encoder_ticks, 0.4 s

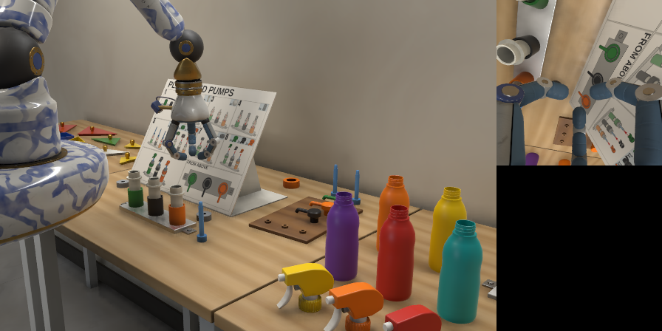R joints -37 38 -45 122 47 37 -31, 446 -1 120, 2 0 -100, 99 -16 2, 29, tips 0 -23 133, 20 11 133, -19 11 133. Torso joints 584. Base. Camera -299 -952 435, 67 69 -27, 72 -70 -1
1626,2485,1541,3440,2577,2466,1694,29,0,-23,133,20,11,133,-19,11,133,584,0,0,2048

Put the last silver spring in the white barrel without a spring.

1600,2482,1541,3443,2574,2464,1716,30,0,-23,133,20,11,133,-20,11,133,584,0,0,2048
